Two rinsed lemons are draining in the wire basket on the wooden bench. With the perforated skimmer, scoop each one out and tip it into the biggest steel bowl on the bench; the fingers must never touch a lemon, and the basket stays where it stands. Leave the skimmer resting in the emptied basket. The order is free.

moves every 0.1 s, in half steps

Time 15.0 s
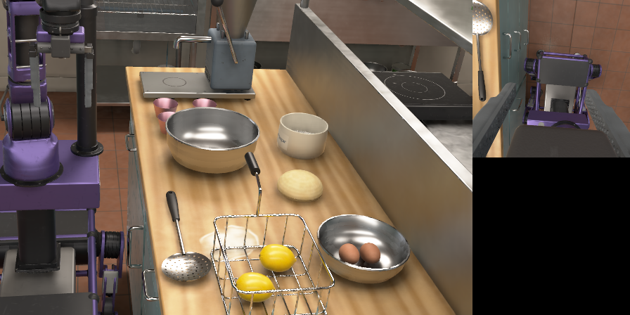C528 R436634535500600499402500481080e400597611

hold
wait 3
Re492500497
hold
hold
Re492500497
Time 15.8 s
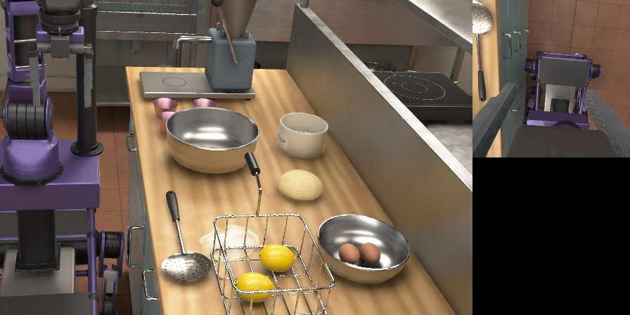C528 R436634535500600499402500481080e399597610

hold
hold
R502500501e491500496
Re487502494
hold
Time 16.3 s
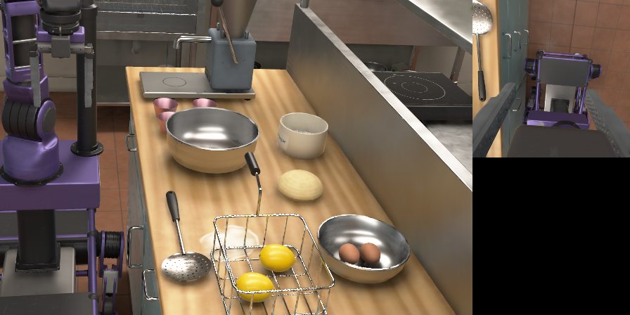C528 R436634535500600499402499481080e396597609

Re489500495
R502498501
Re486502492
Re482504490
Re478504487
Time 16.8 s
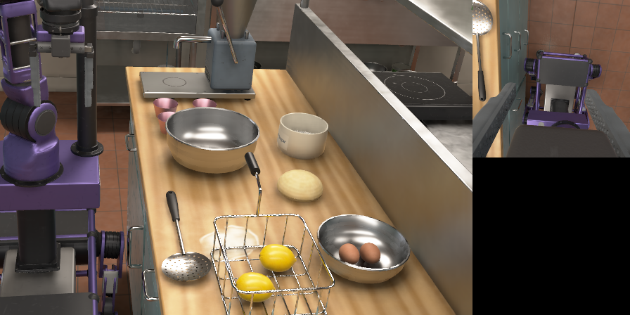C528 R436634535500600499402499481080e393597607

Re474502484
R500500500e469504481
Re466508476
R500502500e462512471
R509512504497500498500e475506490
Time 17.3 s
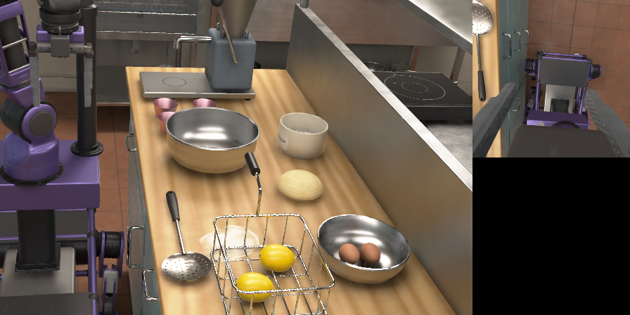C528 R436634535500600499402499481080e385599601

R524526507492500497500
R546548515487500498500
R564568520482500497500e498492535
R576584524476500496500e479498517
R583592524473500493495
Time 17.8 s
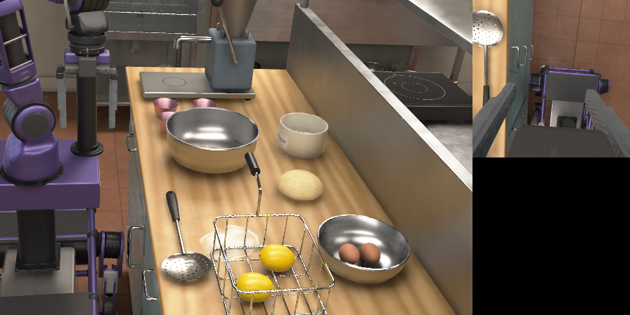C528 R449649539502599485402499481080e384598608

R588596528470500494500
R586592526470500494500
R558562519479500495500
R526526508e502502494
Re488504479
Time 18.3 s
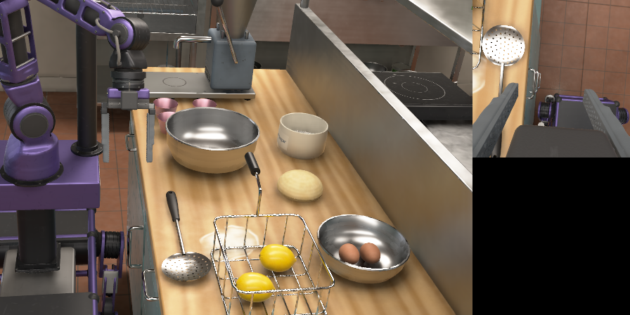C528 R466668545506594466402500481075e386597611

R506506502498498499491e489504478
R535540510488500496500e519498501
R562572516478500497500e559492531
R550556516482500497500e549494524
R518520505e509500494
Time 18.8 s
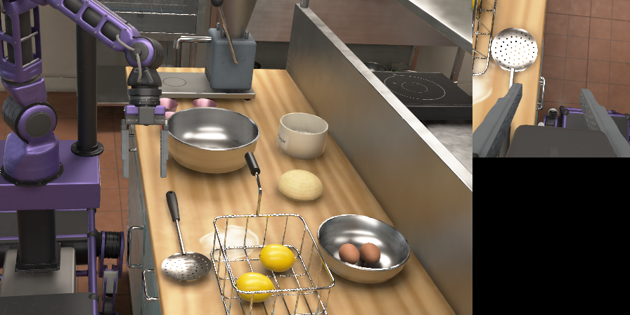C528 R475678548508589456402499481066e393596612

Re485504472
Re481506465
Re480510459
Re479512453
R500502500e480514449
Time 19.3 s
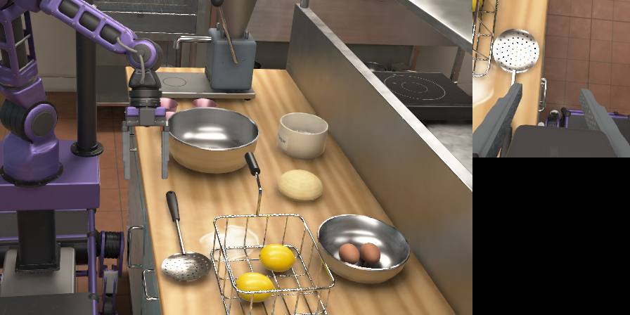C528 R475678548509589456402500481066e389599602

Re480516445
R502504501499500502491e485518445
R517520504493500500500e508512464
R536542511487500498500e542496503
R546554515482500497500e567484540
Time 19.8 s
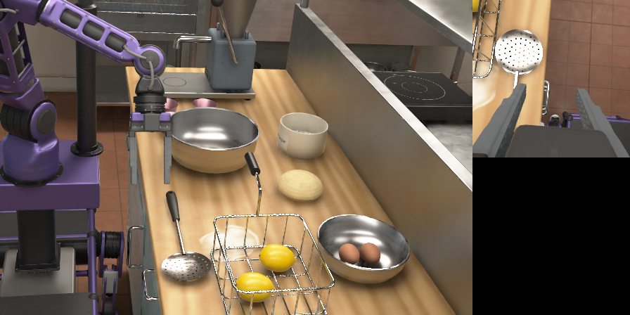C528 R479683549509587452402500481057e390601593

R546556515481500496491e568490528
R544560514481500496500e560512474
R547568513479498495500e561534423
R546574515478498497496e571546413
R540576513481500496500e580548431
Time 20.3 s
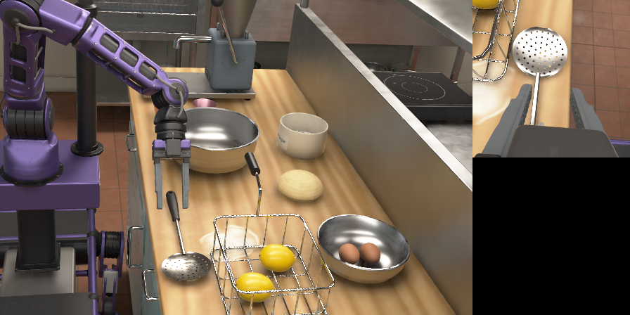C528 R491700553512576436402500481044e408606584

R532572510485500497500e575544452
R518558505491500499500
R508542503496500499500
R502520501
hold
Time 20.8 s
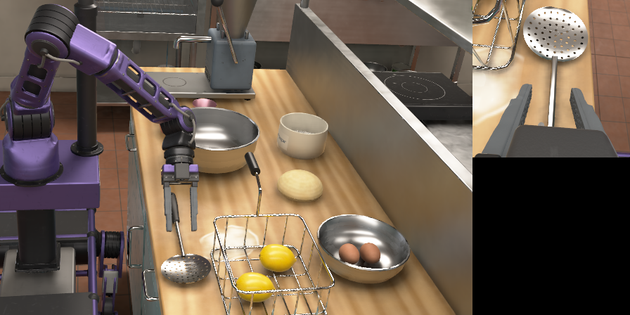C528 R496714554513571431402500481044e422614576

hold
hold
R498498486500498500500
R496498475
R495500469500498500500
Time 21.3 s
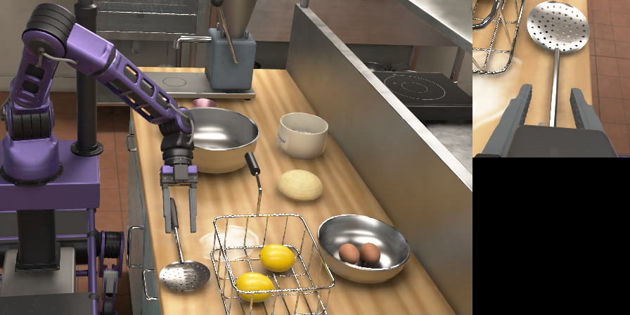C528 R495713551514571431402500480044e420614576

R497500473500496500500
R497500483
hold
hold
hold
R500502500
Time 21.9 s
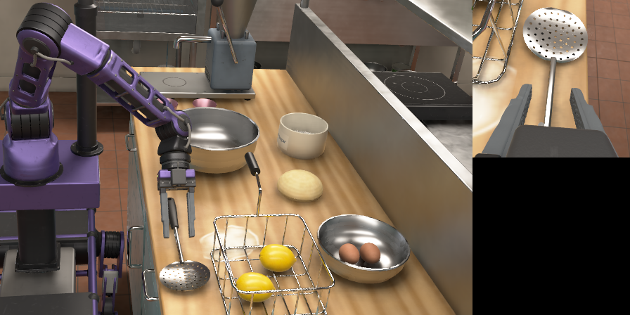C528 R495713548515571431402500478044e418614575

R500506500
R501510498501502498500
R501510498
R501510498
R500512500
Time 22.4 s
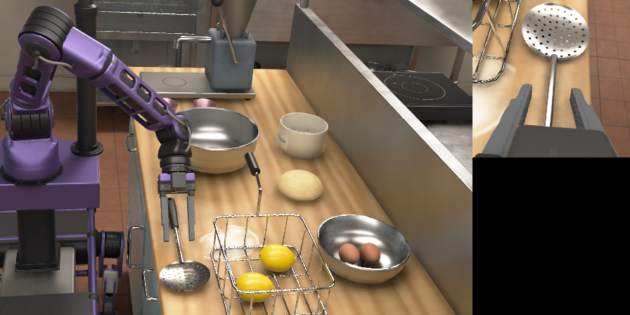C528 R495716547515571431402501479044e420615574

R500512500
R500510497
R500510497
R500512500
R502510501
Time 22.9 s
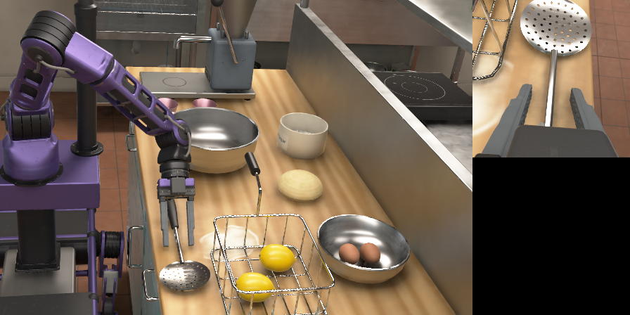C528 R495719547515571431402501479044e421617572

R500510500
R500512500
R500500500
hold
hold
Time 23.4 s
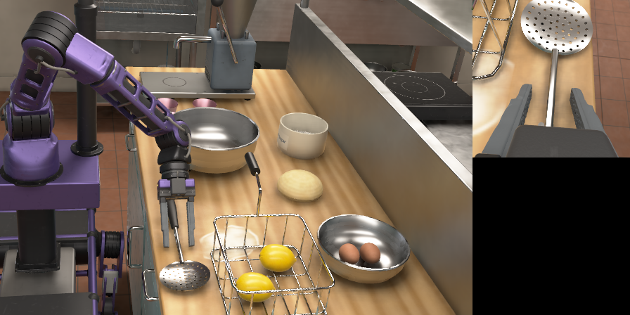C528 R495719547515571431402501479044e421617572

hold
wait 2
R500500500500500500460
R500500500500500500460
R498500499500502500460
hold
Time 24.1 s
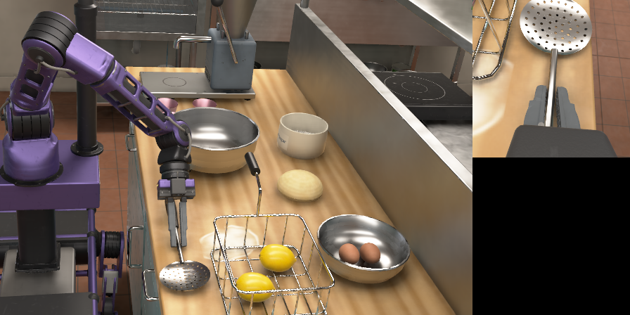C528 R495719547515571431402501480008e422617572

R500500500
hold
R500496500
R491482499499500502500
R482462497
R473438496
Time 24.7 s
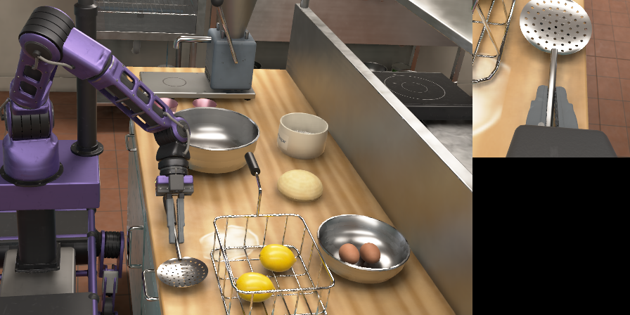C528 R493715547514571431402500480008e419614575

R477418494502502501500
R503402500510502502500e450462548
R535396505518502503500e470482523
R568404511527502504500e504510483
R593418517533500506500e540534453
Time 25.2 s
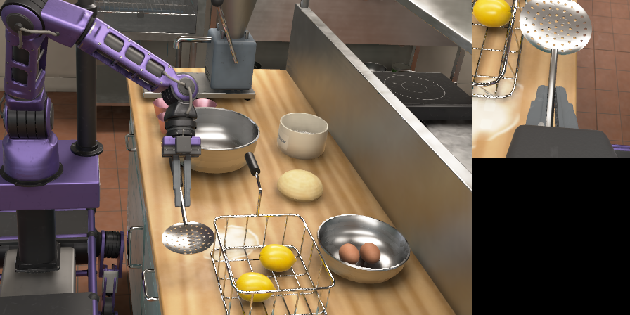C528 R498690548512579440402500481008e409607583

R608432517536498508500e570552442
R606440516537498506500e590560451
R594450512534498507500e593562468
R577460508528500505500e588556483
R557476506522500503500
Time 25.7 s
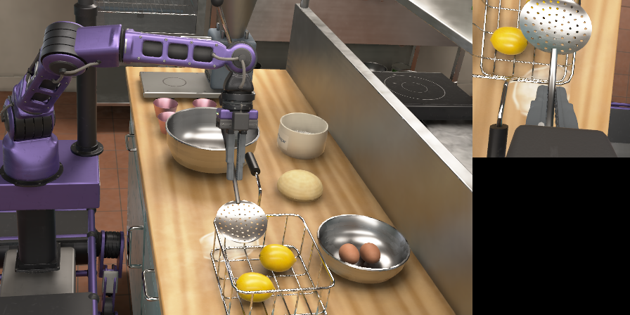C528 R523675552505595469402499480008e432622572

R538490502516500501500
hold
hold
hold
R501498498
